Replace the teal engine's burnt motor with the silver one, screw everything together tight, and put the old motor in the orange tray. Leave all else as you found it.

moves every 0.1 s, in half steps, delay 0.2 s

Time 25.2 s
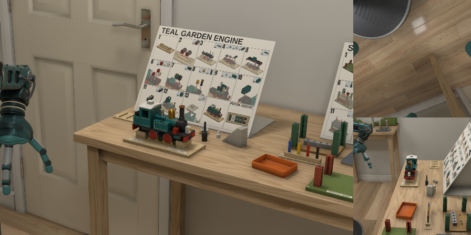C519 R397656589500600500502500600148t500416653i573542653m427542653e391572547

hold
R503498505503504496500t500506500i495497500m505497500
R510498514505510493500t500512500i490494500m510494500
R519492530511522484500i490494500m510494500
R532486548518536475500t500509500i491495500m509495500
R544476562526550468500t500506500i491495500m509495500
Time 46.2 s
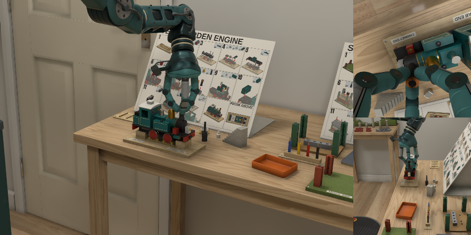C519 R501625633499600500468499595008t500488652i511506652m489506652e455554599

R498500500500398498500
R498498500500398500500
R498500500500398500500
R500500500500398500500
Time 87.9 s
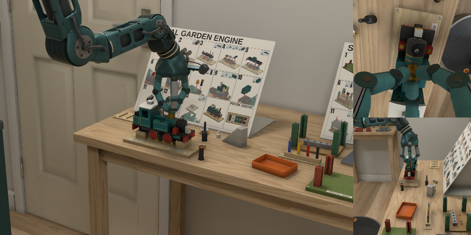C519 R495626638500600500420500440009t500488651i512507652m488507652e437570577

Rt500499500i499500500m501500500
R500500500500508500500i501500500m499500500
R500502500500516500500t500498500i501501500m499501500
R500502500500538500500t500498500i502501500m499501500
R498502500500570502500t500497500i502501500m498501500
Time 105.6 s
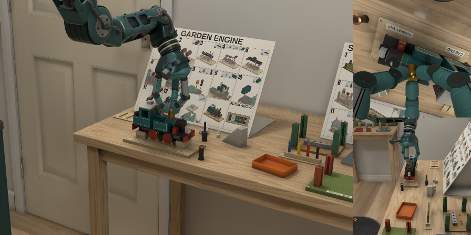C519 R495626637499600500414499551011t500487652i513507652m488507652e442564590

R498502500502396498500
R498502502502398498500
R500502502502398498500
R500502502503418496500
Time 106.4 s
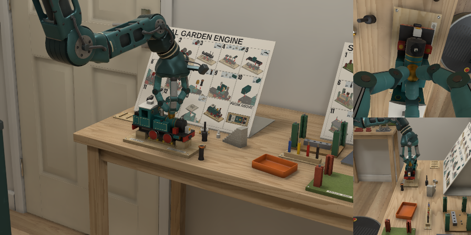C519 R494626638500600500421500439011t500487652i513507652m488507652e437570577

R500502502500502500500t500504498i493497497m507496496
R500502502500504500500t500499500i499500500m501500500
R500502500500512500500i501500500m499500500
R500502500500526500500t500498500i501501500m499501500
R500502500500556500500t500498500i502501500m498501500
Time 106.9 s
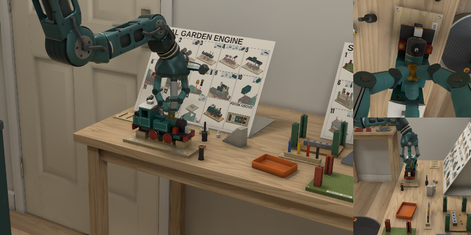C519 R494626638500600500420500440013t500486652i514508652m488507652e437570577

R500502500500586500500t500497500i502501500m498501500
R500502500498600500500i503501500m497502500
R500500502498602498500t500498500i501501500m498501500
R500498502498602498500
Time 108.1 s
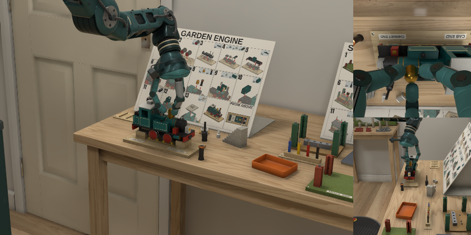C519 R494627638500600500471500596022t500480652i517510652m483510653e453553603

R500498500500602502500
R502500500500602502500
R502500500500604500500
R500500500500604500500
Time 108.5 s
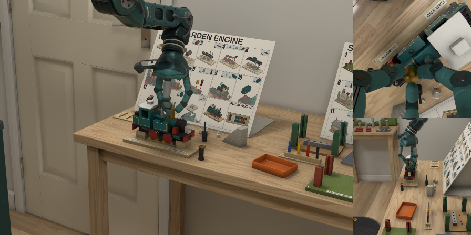C519 R494627638500600500541500591022t500480652i516509652m483510653e463542607

R500500498500602500500
R500498498502602500500
R500500498502602500500
R500502498502602500500
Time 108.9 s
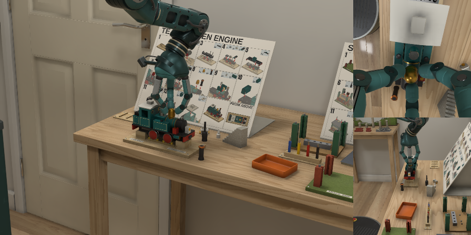C519 R494627638500600499591500540022t500480652i517510652m483510653e466546601

R500502498500604500500
R498500498500604502500
R498500500502602500500
R498500500502602500500
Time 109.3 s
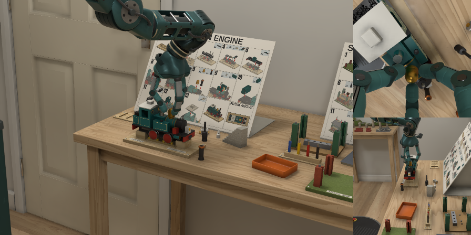C519 R494627638500600499595499469022t500481652i517510652m483510653e460556590

R498502498500602500500
R500500498500602500500
R500502500500602500500
R498500500500604500500
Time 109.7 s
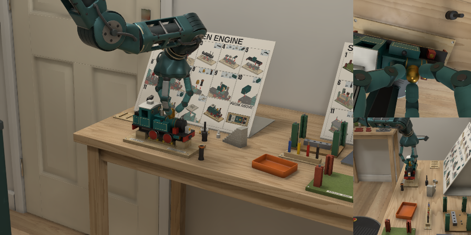C519 R494627637500600500550500414022t500481652i517510652m483510653e450565581

R498500500500602498500
R498500500500602498500
R498500502500596498500
R500500502500562500500
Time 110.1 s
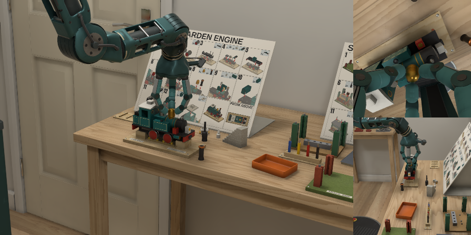C519 R494627637500600500480500402022t500481652i517510652m483510653e441569576

R500500502500526500500
hold
hold
Rt500502500i498499500m503499500
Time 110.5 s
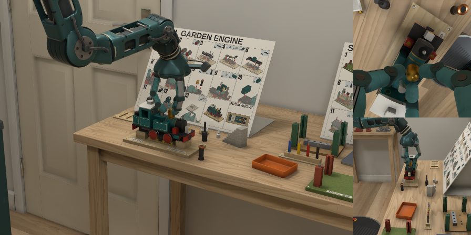C519 R494626638500600500445500416022t500481652i517510652m483510653e438570576

Rt500504500i496498500m504497500
Rt500504500
Rt500504500i496498500m505497500
Rt500504500i501500500m505497500
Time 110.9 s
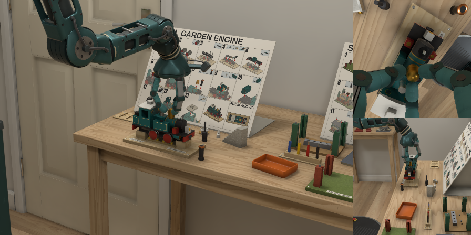C519 R494626638500600500446500416017t500483652i515509652m485508653e438570576

Rt500501499i497498498m503498498
R500502500t500505497i492495495m508496495
Rt500507496i487493494m511494493
R500500500500496500500i489494495m509495495
R500500500500482500500
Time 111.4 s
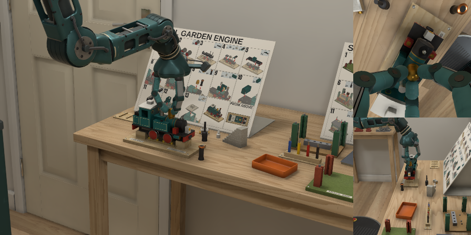C519 R494627638500600500446500416013t500485652i514508652m488507652e438570576

R500500500500464500500
R500500500500438500500m509495495
R500502502500414500500
R500502502500400500500
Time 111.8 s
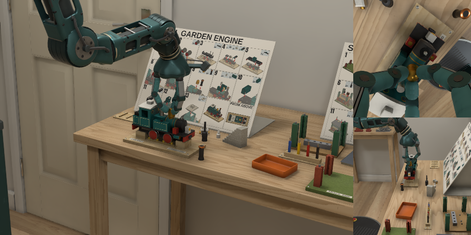C519 R494627638500600500461500408012t500486652i514508652m488507652e440569576

R500500502500396500500t500507497i488493494m511494494
R500500502500398500500t500508496i487492493m512493493
R500502502500398502500t500509495m513493492
R500502502500398502500t500509496
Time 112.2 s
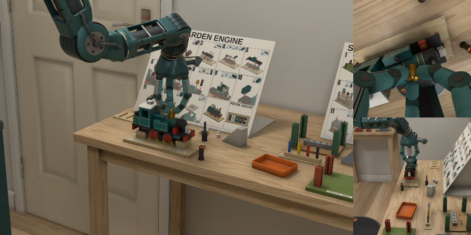C519 R494627637501600500529499404012t500486652i514508652m488507652e449566580

R500500502500398502500
R500502502500398502500t500508496i486492492
R498502502500398500500
R498502502498396500500
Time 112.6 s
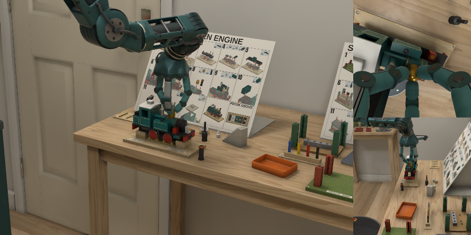C519 R494627637500600500585500447012t500487651i514508652m488507652e459558589

R498502502498396500500
R498502502498398500500
R498502502498398500500
R496502499498396500500
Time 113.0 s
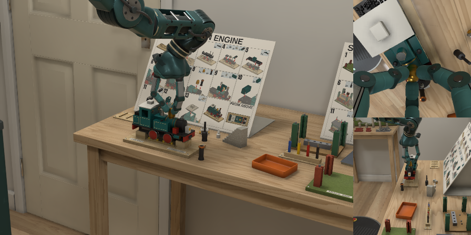C519 R494627637500600501599500517012t500487651i513508652m488507652e465548599

R496500499498396500500
R498500502498396498500
R498502502498396498500
R498502502498396498500
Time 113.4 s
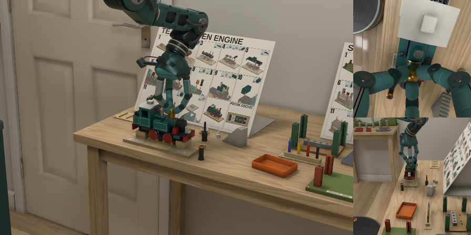C519 R494627637499600501563500577012t500486651i513508652m488507652e464543606

R498502500498396498500
R498502500498396498500
R498502500498396498500
R498502502500398498500
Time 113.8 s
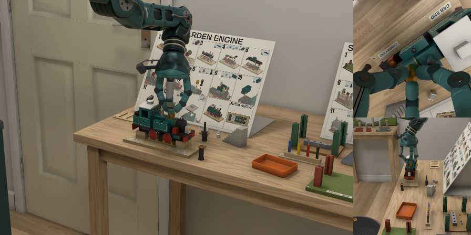C519 R495627637499600501496499600012t500486651i513507652m488507652e455551603

R500502502501396496500
R500502500501396496500i488493493m513493493
R500502500501396496500
R500502500500396498500
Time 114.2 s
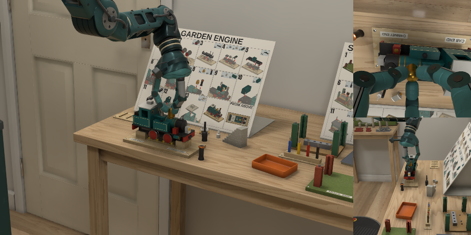C519 R495627638499600500431499572012t500486651i513507652m488507652e445561595

R500502500500396498500
R500502500502398498500
R500502500502398498500
R500502500502396498500
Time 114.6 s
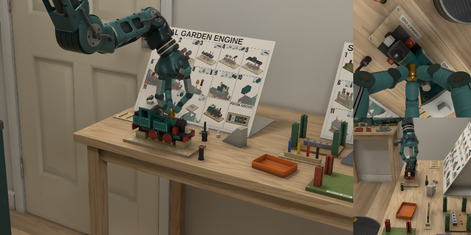C519 R494626638499600499400499508012t500486651i513507652m488507652e439567584

R500502500502404498500
R502502502503438496500
hold
R502502500502494498500
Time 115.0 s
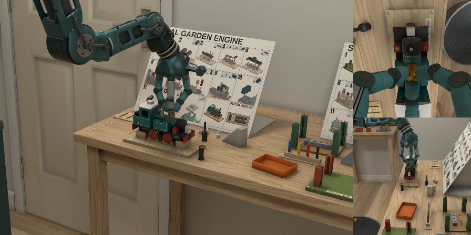C519 R494626638499600499417499444011t500486651i513507652m488507652e437570578

hold
hold
R502502502500502500500t500507497i491494495m509495495
R502502502500506500500t500502499i497498499m503498499
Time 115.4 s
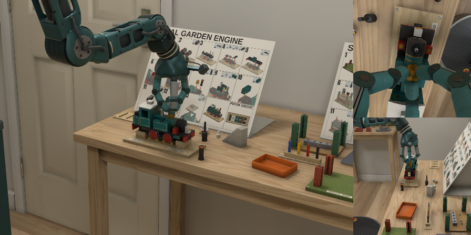C519 R494626638500600500421500439012t500486651i513508652m488507652e437570577

R502502502500514500500t500499500i501500500m499500500
R502502500500526500500t500498500m499501500
R500502500500556500500t500498500i501501500m498501500
R500502500500584498500t500498500i502501500m498501500
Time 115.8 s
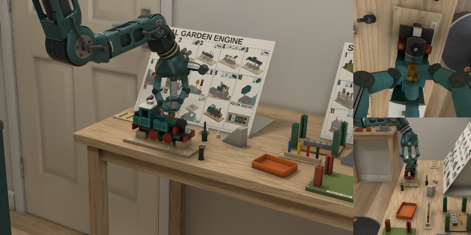C519 R494626638499600500417499444014t500485652i514508652m487507652e437569578

R500502502500600498500t500498500i502501500m498501500
R502500502498604498500
R502498502498604500500t500499500
R502498502500602500500
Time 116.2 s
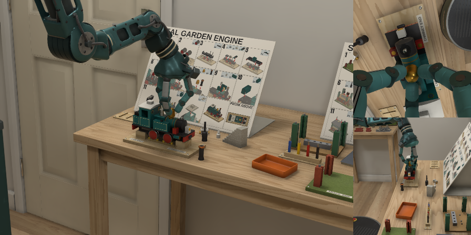C519 R494627638499600500400499499019t500482652i516509652m485509652e439567585

R500500500500602500500t500499500i501500500m498501500
R500500500498602500500
R502498500498604500500t500499500i501501500m498501500
R502498502500604500500
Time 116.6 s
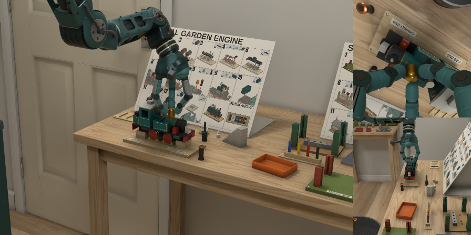C519 R494627637500600501425500566021t500481652i517510652m484509652e446560596

R502500500500602500500
R500500500500602502500t500499501
R502498500500602502500
R502498500500602500500i501501501
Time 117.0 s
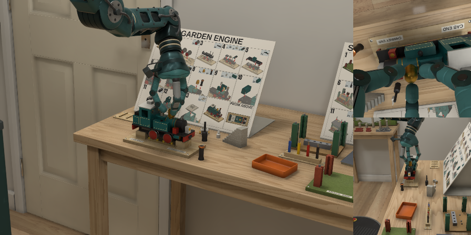C519 R494627638501600500488500599023t500480652i517510652m483510652e456550605

R500500500500604500500
R500500500500604500500
R502498500502602500500
R502500498502602500500
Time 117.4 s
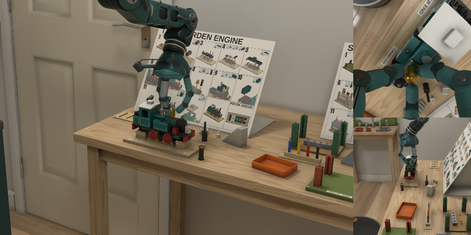C519 R494627638500600500558500582024t500479653i518510653m482510652e465541607

R500500498502604502500
R500500498500604500500
R500500498500602500500
R498502500502602500500
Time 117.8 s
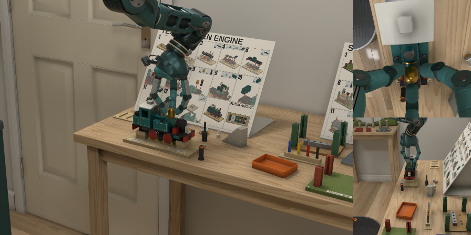C519 R494627638500600500597500522024t500479653i518510653m482510652e465548598

R500500500502602500500
R498500498502602500500
R500502500500602500500
R498502500500604500500
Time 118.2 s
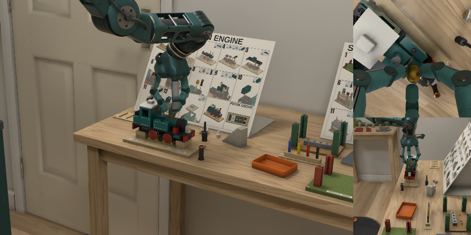C519 R495626638500600500588500452024t500480652i518510653m482510652e458559587

R500502500500604500500
R498502498500602500500
R498500500500602498500
R498500500500602498500
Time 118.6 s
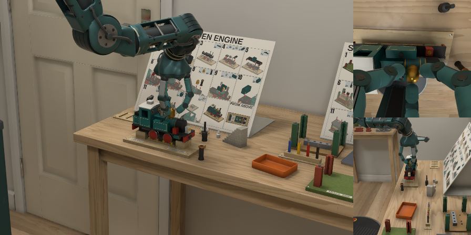C519 R495627638499600500533500406024t500480653i518510653m482510652e448566579

R498500500500602498500
R500500502500596498500
R500500502500562498500
hold
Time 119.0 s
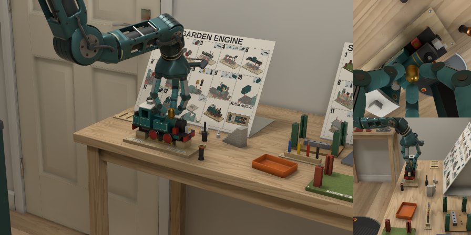C519 R494627637500600500463500407024t500480653i518510653m482510652e439570576

R500502500500504500500
R500500500
hold
Rt500503500i497498500m502499501
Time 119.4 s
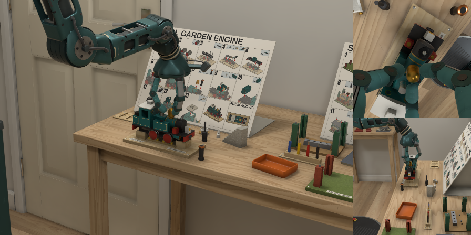C519 R494627638500600500446500416024t500480653i518510653m482510652e438570576

R500502500t500505500i495497500m504498501
R500506500t500506500m504498500
Rt500506500i495497500m505497500
R498502500500498500500t500506499i500500499m505497499
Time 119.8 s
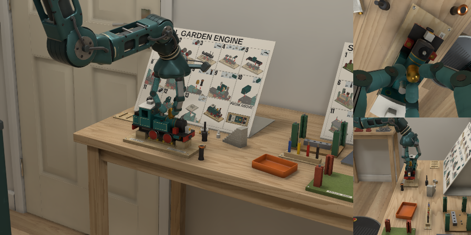C519 R494627638500600500446500416019t500483653i515509653m484509653e438570576

R498500500500484500500t500503498i495497497m504498498
R498502500500464502500t500508496i488493494m510494494
R500502500500436502500t500509495i485491492m512493493
R500500500500412500500i486492493
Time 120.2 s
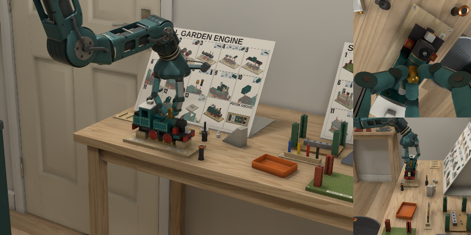C519 R494627638500600500452500412015t500485653i515509653m486508653e439570576

R498500500500398500500t500510495
R500500500500396500500t500511494i485491491m513493492
R500500502500396500500t500512494i483490490m515492491
R500498502500396502500i482490490m516491491
